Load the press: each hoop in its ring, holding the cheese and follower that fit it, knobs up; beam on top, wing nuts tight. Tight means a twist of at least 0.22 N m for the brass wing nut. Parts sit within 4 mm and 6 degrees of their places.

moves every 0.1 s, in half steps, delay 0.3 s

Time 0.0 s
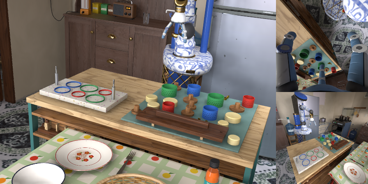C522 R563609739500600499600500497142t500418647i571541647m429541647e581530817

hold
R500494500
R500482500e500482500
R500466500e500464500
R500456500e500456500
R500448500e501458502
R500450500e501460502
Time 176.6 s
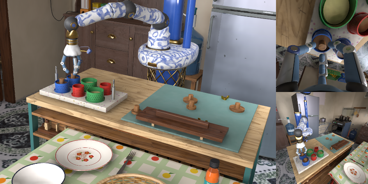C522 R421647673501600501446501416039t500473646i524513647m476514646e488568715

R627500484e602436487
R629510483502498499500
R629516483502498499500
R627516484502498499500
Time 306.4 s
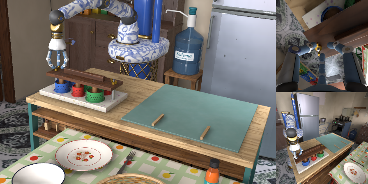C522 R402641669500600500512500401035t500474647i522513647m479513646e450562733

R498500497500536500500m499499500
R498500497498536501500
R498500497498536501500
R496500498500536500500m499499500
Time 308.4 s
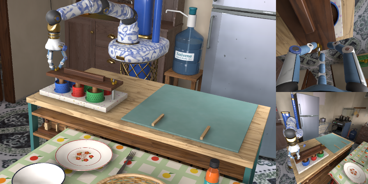C522 R399641667500600500404500472034t500475647i522513647m479513647e450569730

R497500502500536500500
R497500502500536500500t500501500
R497500502500536500500
R497500502500536500500
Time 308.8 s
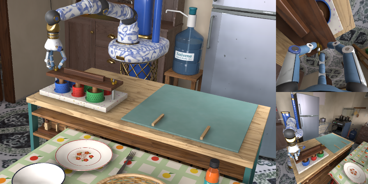C522 R398641668500600500400500500034t500475646i522513647m479512646e449570730

R497500502500536500500m499500501
R498500504500536500500
R498500504500536500500
R497500502501532502500
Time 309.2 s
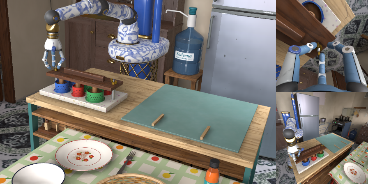C522 R397641668500600500404500527034t500475647i522513647m479512646e449571730

R498500501501520502500
hold
hold
R499500503498514501500
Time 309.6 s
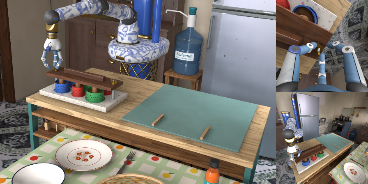C522 R397641669500600500414500550034t500475647i522513647m478513647e449571730

R498500504498530501500
R498498504500536500500
R498498504500536500500
R499500503500536500500m500499499
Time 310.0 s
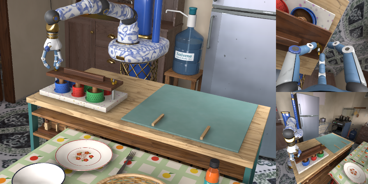C522 R397641669499600500418500558034t500475647i522513647m478513647e450570730

R501500504500536500500
R501500504500538500500
R499498503500538500500
R499500503500536500500m498498500
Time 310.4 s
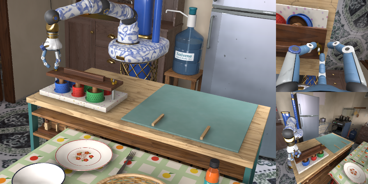C522 R396641670500600500437500578034t500475647i522513647m479513646e450569730

R501500504500536500500
R501500504500536500500
R501500504500536500500m498498501
R501500504500536500500
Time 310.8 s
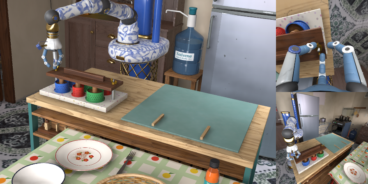C522 R396641671500600500462500592034t500475647i522513647m479513646e451569730

R502500503500536500500m498498501
R502500503500536500500e511502495
R502500503500536500500m497497500
R502500503500536500500
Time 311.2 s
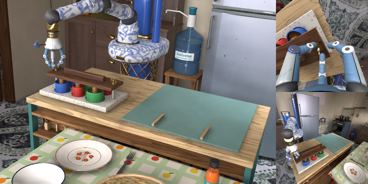C522 R397641671500600500489500599034t500475647i522513647m479513647e453568730

R502500503500534500500
R501500502501522502500
Rt500502499m496497501
hold
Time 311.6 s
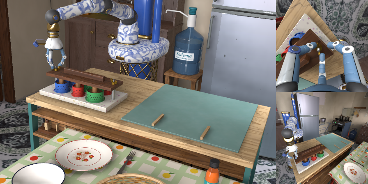C522 R397641672500600499516501599034t500474647i522513647m479513646e455567729

hold
R499500498500484500500
R499496498500470500500t500503499
R499480498500478500500m496497500
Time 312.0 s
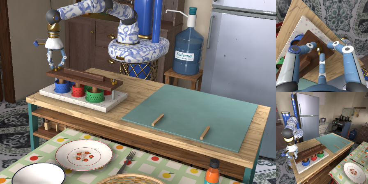C522 R397641672499600500522500597034t500474647i522513647m479513647e455567729

R500464500t500502500
R500464500t500499501m500500499
R500474500t500498501m502502500
R500486500m503503500
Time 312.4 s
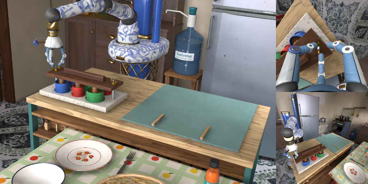C522 R397638672499600500508500600034t500477646i522513647m476510647e454567729

R500492500
hold
hold
hold
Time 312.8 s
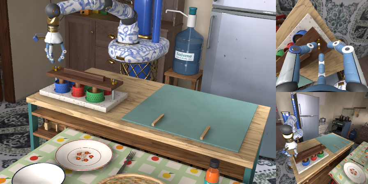C522 R397633672499600500508500600034t500475647i522513647m477512647e454565730

R500500500500490500500
R500500500500480500500
R503500501500472500500
R503500501499466498500
R502500499499460498500
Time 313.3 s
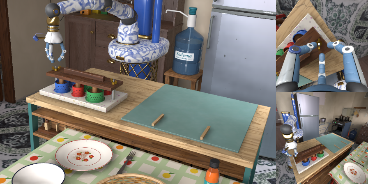C522 R397633672499600500505500600034t500475647i522513647m478513647e454565730

R502500499500458500500
R503500498500456500500
R503500498500456500500
R502500499500456500500
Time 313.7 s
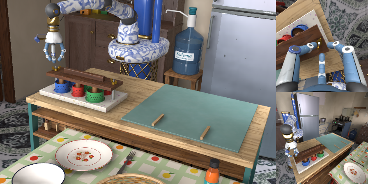C522 R397633672500600499479501598034t500475647i522513647m478513647e454564731

R503500501500456500500
R503500501500458500500
R502502499500458500500
R503502498500456500500
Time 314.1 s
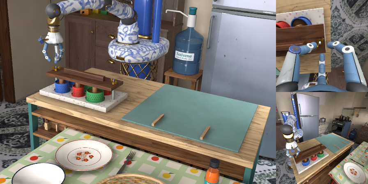C522 R398633671500600500448500585034t500475647i522513647m478513647e453564731

R503500498500456500500
R503500501500456500500
R503500501500456500500
R502500499500458500500
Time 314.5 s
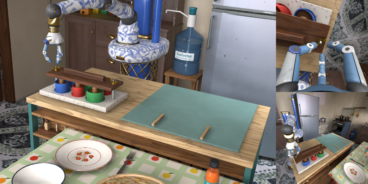C522 R399634671500600500423500563034t500475647i522513647m478513647e453563731

R502500499502458499500
R502500499502456499500e501506497
R503500498499456498500
R504502499500458500500
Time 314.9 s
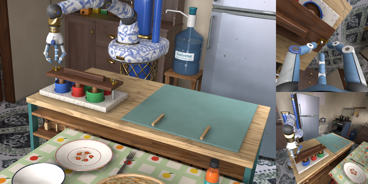C522 R399634671500600500406500534034t500475647i522513647m478513647e453562732

R502500499500458500500
R502500499500456500500
R502500499500456500500
R502500499500456500500
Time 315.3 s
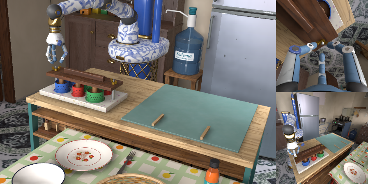C522 R400634671500600500400500501034t500475647i522513647m478513647e453562732

R503500498499456498500
R504500499499458498500
R503500501500458500500
R503502501500456500500
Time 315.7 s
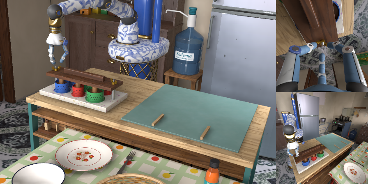C522 R400634670500600500405500468034t500475647i522513647m478513647e452562732

R502502499500456500500
R502500499500458500500
R502500499500458500500
R503500498500456500500
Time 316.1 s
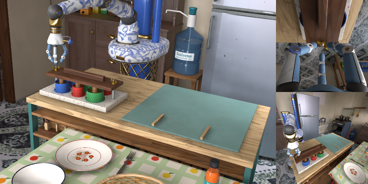C522 R401634670500600500421500438034t500475647i522513647m478513647e452561733

R503500498500456500500
R503502501500456500500
R503502501500458500500
R502500499500458500500
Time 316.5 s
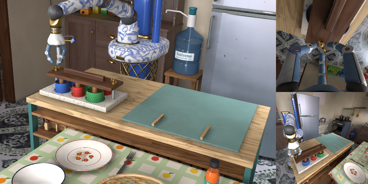C522 R401635670500600500446500416034t500475647i522513647m478513647e451561733

R502500499502458499500
R503502501502460499500
R502504499500464500500
R503508498500470500500
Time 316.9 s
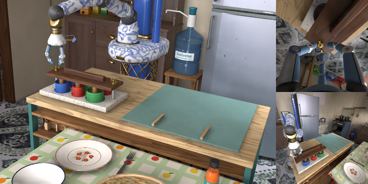C522 R402635669500600500476500403034t500475647i522513647m478513647e450560734

R503516501500480500500
R502524499499490498500
R502526499
R500516500
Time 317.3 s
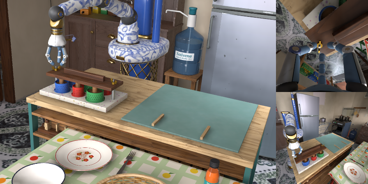C522 R402636669500600500504500400034t500475647i522513647m478513647e450561734

hold
hold
R499500498499516503500
R498500497499530503500
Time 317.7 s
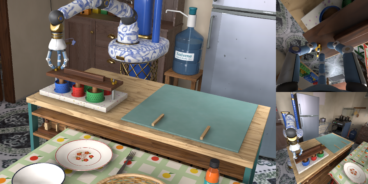C522 R403641669501600500509500400034t500475647i522513647m478513647e449562734

R498500497500536500500
R496500498500536500500
R496500498500536500500
R499500498500536500500
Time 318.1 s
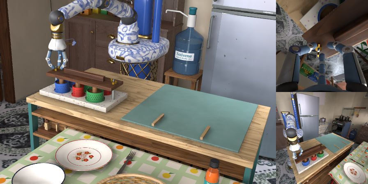C522 R402641669500600500497500400034t500475647i522513647m478513647e450562733

R499500498500536500500m499498500
R498500497500538500500m498497500
R496500498500538500500m497496500
R497500499500536500500
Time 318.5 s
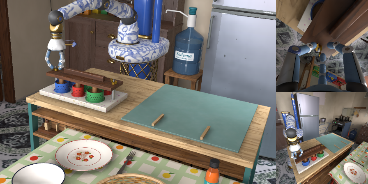C522 R402641668500600500470500405035t500474647i522513647m480515647e450564733

R497500499500536500500t500502499m496495500
R497500499500538500500
R497500499500538500500t500503499m495494500
R497500499500536500500m494494501
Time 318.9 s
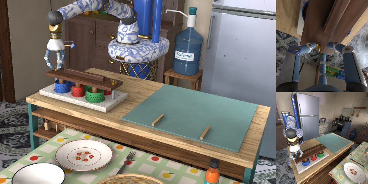C522 R401641668500600500445500417035t500474647i522513647m481515646e449566732

R497500499500526500500
R498498501498518501500t500504499m493493501
R500500500498514501500m492493501
R500500500500514500500t500505498
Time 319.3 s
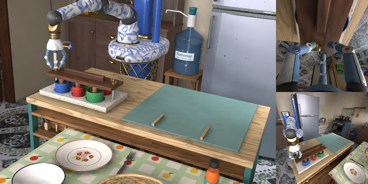C522 R400641667500600500424500435035t500473647i522513647m482515646e449567731

R500500500500514500500m491492501
R500500500500514500500t500506498m490492501
R500500500500496500500m490491501
Rm489491501
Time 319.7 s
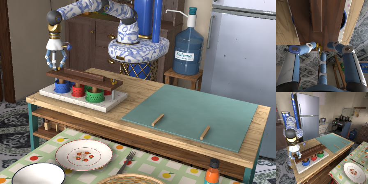C522 R400641667500600500418500443035t500473647i522513647m482515646e449567731

Rt500507498m489490500
Rm489490500
hold
R501498502500494500500t500507498m488490501
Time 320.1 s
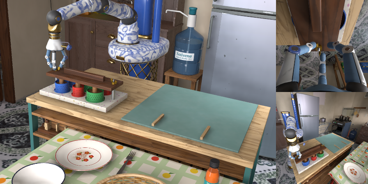C522 R400641667500600500418500443035t500473647i522513647m480514646e449567731

R504498502500478500500
R505498504502468499500t500507498m488490501
R505498504502466499500t500507498
R503498505500466500500m491491500
R503496505500466500500t500504498m493492499
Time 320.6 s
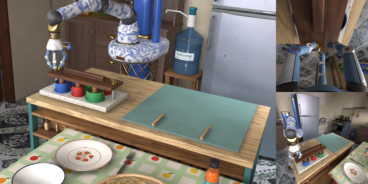C522 R400641667500600500423500436035t500475647i522513647m478513647e449567732

R503494505500464500500t500502499m495493499
R502492506500464500500t500500499m496493499
R501482504500472500500t500497501m498496499
R501474502t500495502m500498500
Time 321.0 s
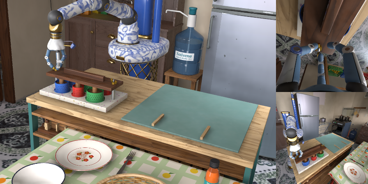C522 R401641667500600500443500418033t500480645i522513647m473509647e450565732

R501470502m502499499
R501474502t500497501m506505500
R500484500m506506500
R500492500m505506500
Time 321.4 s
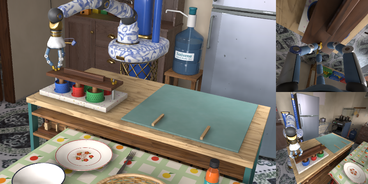C522 R401637668500600500460500408035t500478646i522513647m471505647e449563733

R500496500m503503500
hold
hold
hold
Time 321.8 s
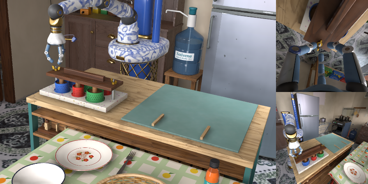C522 R402633668500600500460500409035t500475647i522513647m477511647e450562734

R499476503t500494500i505503500m495503500
R498454511t500489500i510506500m491506500
R495444539t500484500i514508500m486509500
R491446569t500487500i512507500m488507500
R489460594
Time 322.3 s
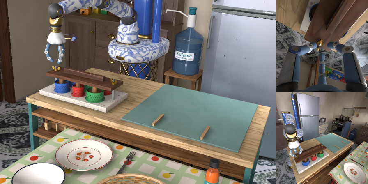C522 R402631668500600500460500409036t500474647i522513647m478512647e450561734

R486478608
R486486601
R487490585
R491494562
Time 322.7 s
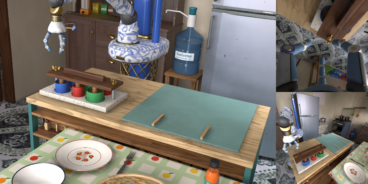C522 R400621682500600499460499409067t500458647i536521647m464521647e453544743

R494496545
R497498524502500499500
hold
hold
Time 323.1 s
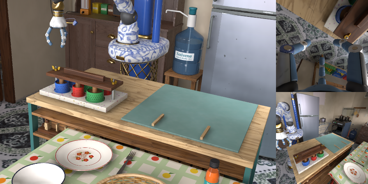C522 R397618701500600499460499408070t500457647i537521647m463521647e455532753

hold
hold
hold
hold
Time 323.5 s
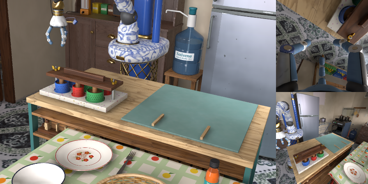C522 R396618704500600500460500408070t500457647i537521647m463521647e455531755

hold
hold
hold
hold
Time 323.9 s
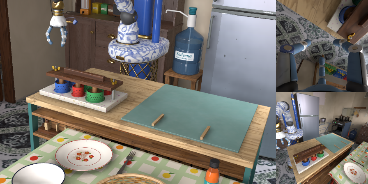C522 R396618704500600500460500408070t500457647i537521647m463521647e455531754

hold
hold
hold
